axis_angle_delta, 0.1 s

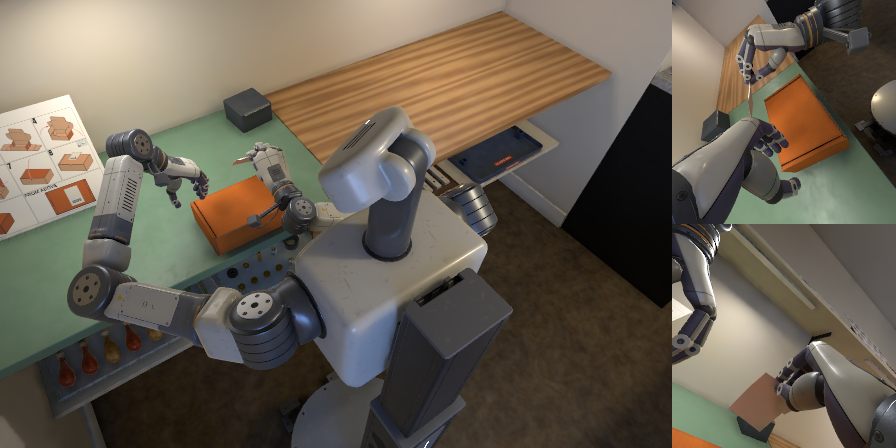R 586 -15 1041, 92 -6 -38, 38 -2 92, 0, tips 16 44 123, 21 52 126, 1 51 125, -12 44 119, -27 49 109. L 586 171 992, -1 10 -100, -8 99 10, 48, tips 15 -15 124, 21 -78 125, 4 -78 126, -12 -78 122, -27 -81 109. Base. Camera -273 343 1873, 51 -38 -77, -57 -82 3

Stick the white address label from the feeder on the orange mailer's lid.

right position: -3.0 3.3 -1.0; rotation: 0.38 -0.87 -0.32 0.5; gripper: 0.0; thumb: 0.3 3.1 -1.8; index: -0.3 -2.8 -1.6; middle: 0.4 -1.3 -0.8; little: 0.0 0.0 0.0
left position: 0.0 0.0 0.0; gripper: 4.8; thumb: 0.0 0.0 0.0; index: 0.0 0.1 0.0; middle: 0.0 0.0 0.0; ring: 0.0 0.0 0.0; little: 0.0 0.0 0.0
base: 0.0 0.0 0.0
